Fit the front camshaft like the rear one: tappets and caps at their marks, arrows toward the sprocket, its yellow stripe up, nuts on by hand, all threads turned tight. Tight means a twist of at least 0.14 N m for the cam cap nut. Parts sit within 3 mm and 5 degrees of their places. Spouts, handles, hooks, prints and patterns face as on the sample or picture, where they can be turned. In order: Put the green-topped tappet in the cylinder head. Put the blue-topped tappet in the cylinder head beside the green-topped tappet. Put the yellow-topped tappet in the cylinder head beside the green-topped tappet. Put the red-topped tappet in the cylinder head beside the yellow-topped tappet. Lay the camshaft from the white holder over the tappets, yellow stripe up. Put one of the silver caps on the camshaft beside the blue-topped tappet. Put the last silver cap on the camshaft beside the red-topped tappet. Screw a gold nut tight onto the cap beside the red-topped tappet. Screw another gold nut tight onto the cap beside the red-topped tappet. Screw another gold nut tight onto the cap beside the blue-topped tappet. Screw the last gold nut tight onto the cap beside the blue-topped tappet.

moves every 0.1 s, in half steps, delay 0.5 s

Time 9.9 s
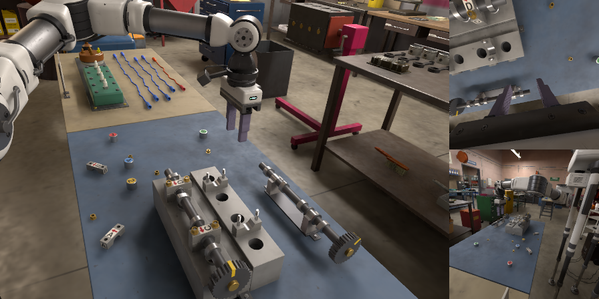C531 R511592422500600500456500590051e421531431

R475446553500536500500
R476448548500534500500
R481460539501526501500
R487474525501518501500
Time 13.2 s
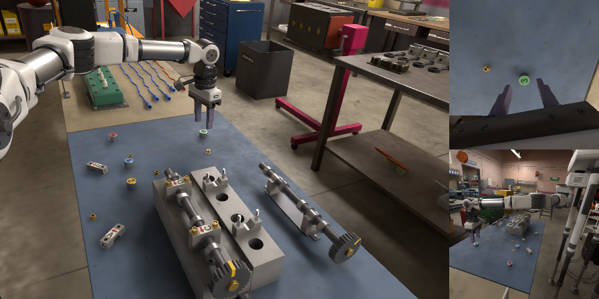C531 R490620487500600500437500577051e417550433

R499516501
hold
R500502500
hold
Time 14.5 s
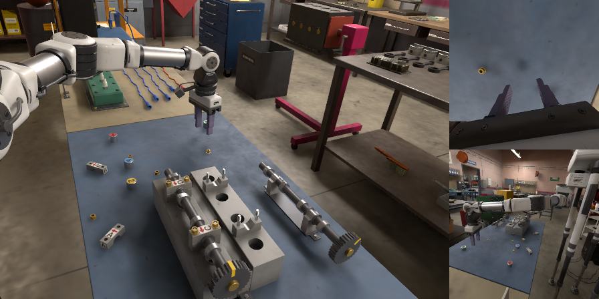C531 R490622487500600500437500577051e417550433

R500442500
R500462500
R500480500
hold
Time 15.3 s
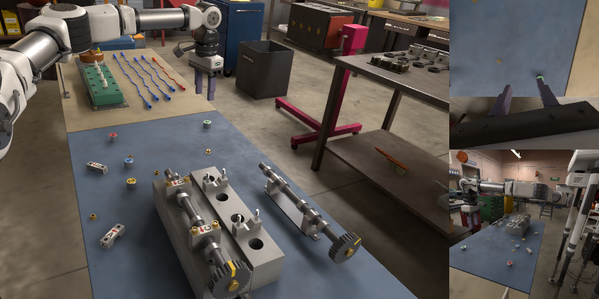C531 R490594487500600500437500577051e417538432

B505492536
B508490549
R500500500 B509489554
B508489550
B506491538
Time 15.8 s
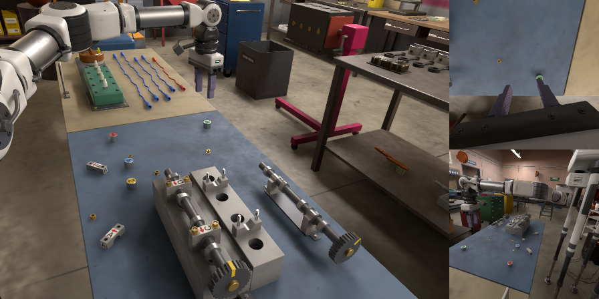C531 R488594488500600500436500577051e415538433

B503496519
hold
hold
hold
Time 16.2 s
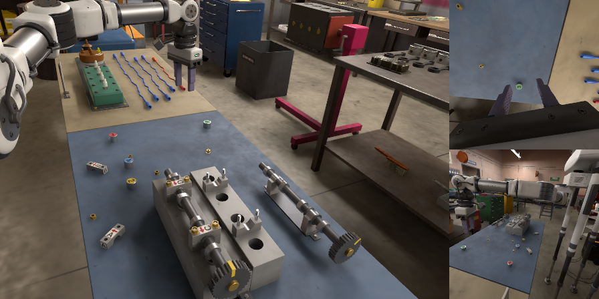C531 R467594502500600500425500567051e402538437

hold
hold
R516512499
R531526499500502500500
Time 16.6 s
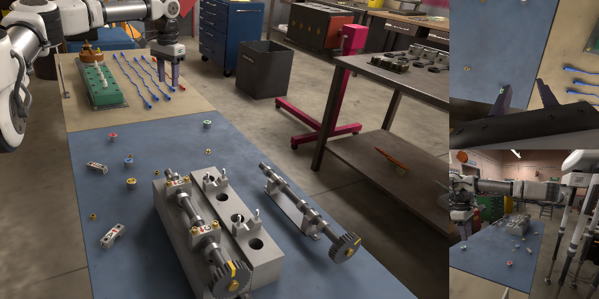C531 R459594506501600500422500563051e399538438

R552544498
R569556499500502500500
R579562498500504500500
R581564497
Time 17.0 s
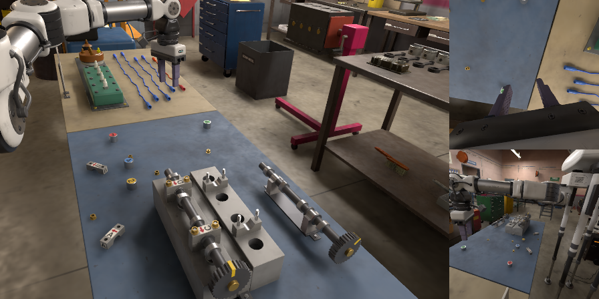C531 R460594506500600500422500563051e400538438

R578562497500502500500
R574558498500504500500
R555544499
R537528499
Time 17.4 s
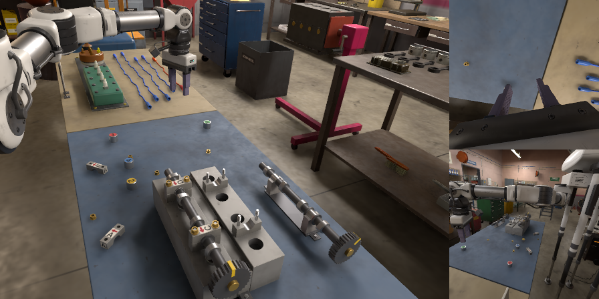C531 R472604506500600500423500564051e412545440

R517514501
R506504500
hold
hold
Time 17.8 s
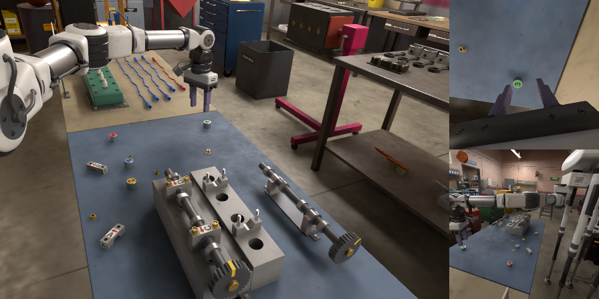C531 R489617505500600499425501566051e428552440

R501510499
R500522497
R500528497
R500528500
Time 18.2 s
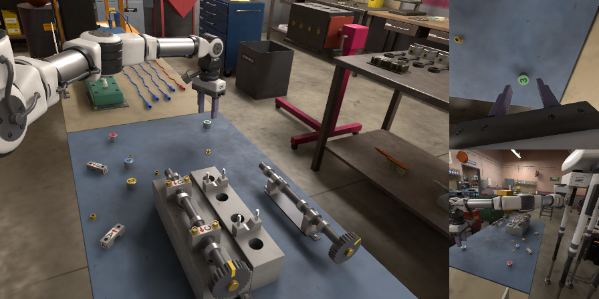C531 R492620505500600499425501566051e430553439

R501524499
R500516500
R499508501
hold
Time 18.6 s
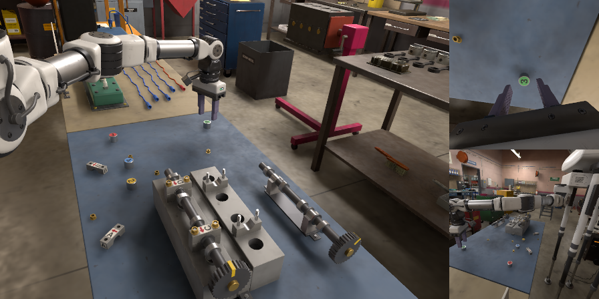C531 R492623505500600499425501566051e430555439

hold
hold
R500500500500500500460
R500500500500500500460
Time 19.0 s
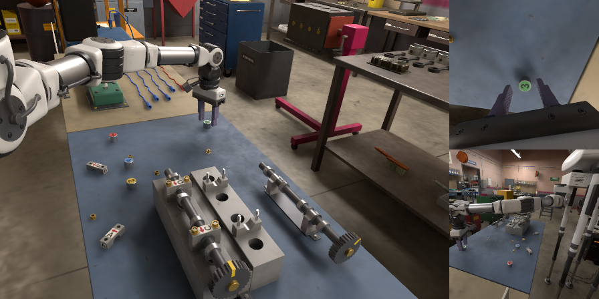C531 R492627505500600499425501566051e431556439

R500500500500500500460
R500500500500500500460
R500500500500500500470
hold
R500490500
R500470497
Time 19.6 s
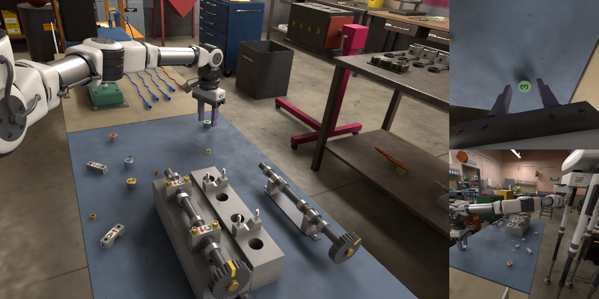C531 R492627505500600499425501566038e431557439

R502456479500510500500
R505458449500524500500
R507466427500532500500
R508472417500536500500
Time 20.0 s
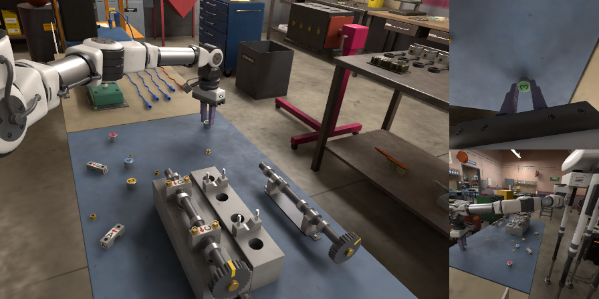C531 R492627505500600499425501566025e431556439

R509474414499538501500
R509474414499540501500
R510476416497538500500
R510476416497538500500
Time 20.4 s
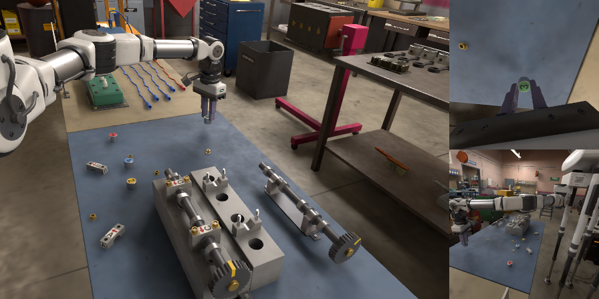C531 R493619497500600500433500574025e421550440

R510474416497538500500
R509474414500538500500
R509474414500538500500
R510476416497538500500
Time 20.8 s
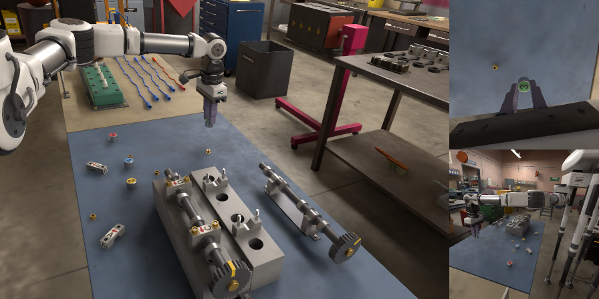C531 R495613479500600501457499590025e412546440

R510476416497538500500
R510476416500538500500
R510474416500538500500
R510474416499538501500e511494501
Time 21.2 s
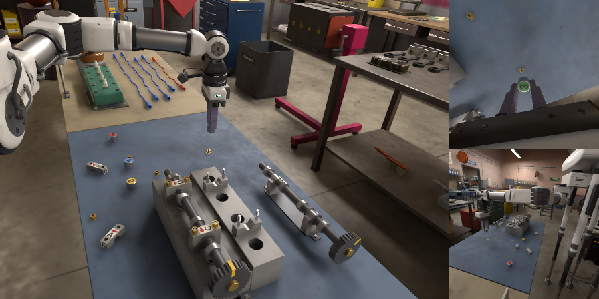C531 R497608460500600501484499599025e408542440

R510476416499538501500
R510476416499538501500
R508474417500538500500
R508474417499538499500
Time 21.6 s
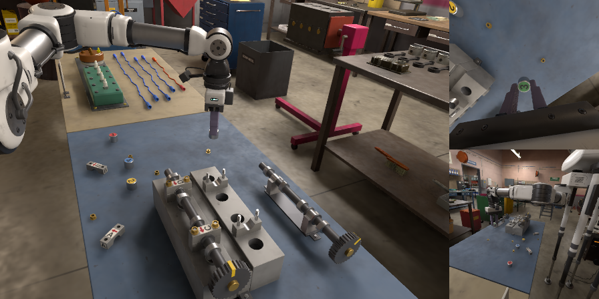C531 R499603442500600501513499599025e408538439

R508476417497538500500
R510476416499538501500
R510476416500538500500
R510476416500538500500
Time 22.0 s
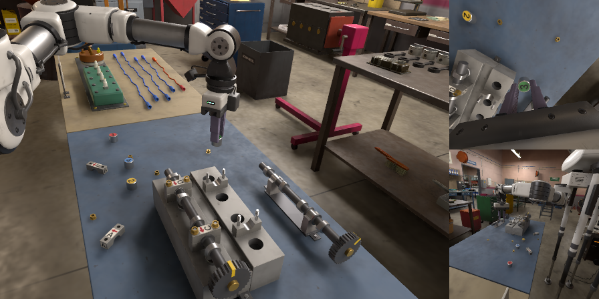C531 R501597423500600500541500591025e412536439

R509498427500532500500
R507538445499524501500
R502558466499516501500
R501552486
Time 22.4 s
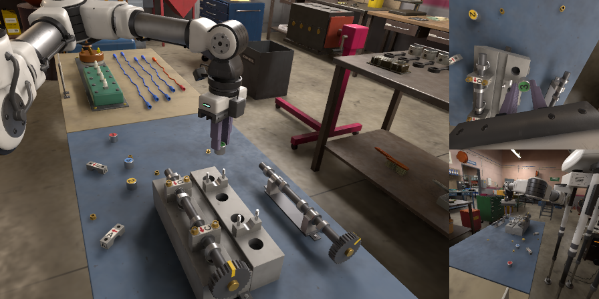C531 R502592405500600500565500576025e419533439

R500534497
R500516500
hold
hold
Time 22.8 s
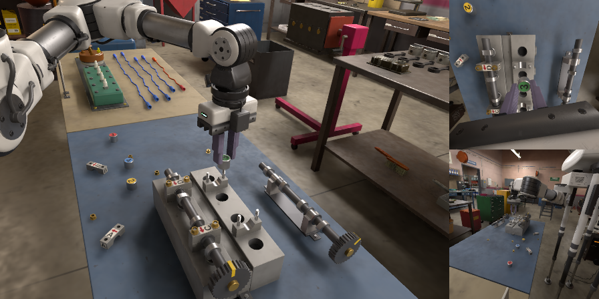C531 R504595391499600500580501560025e427536439

hold
R500514500
R500530500
R500538500
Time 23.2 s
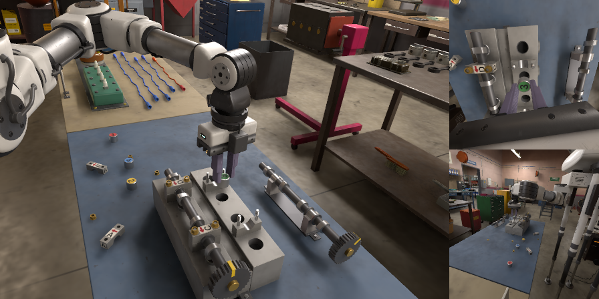C531 R504601390499600500581500558025e428538439

R500538500
R500530500
R500524500
R500520500
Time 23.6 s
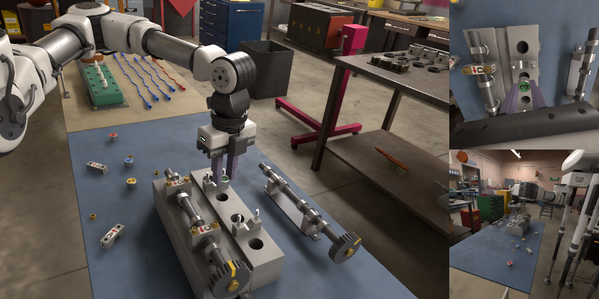C531 R504604390499600500581500559025e428539439

R500516500
R500508500
hold
hold
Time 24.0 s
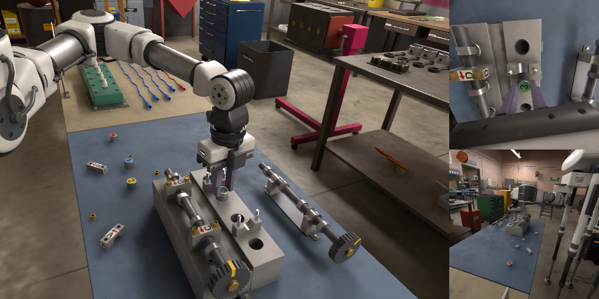C531 R504611390499600500581500559025e429543439

R500502500500500500526
hold
hold
hold
hold
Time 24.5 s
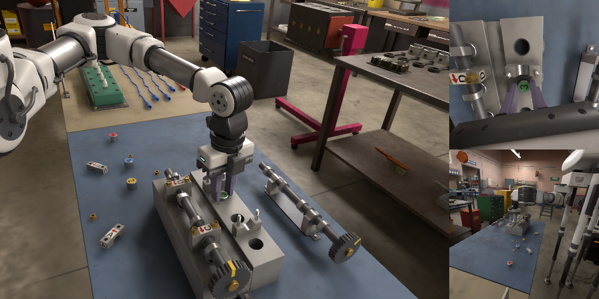C531 R504613390500600500581500559025e429544439

hold
R500488500
R500470500
R497444503e487478501
R491420508500498500500e480468499
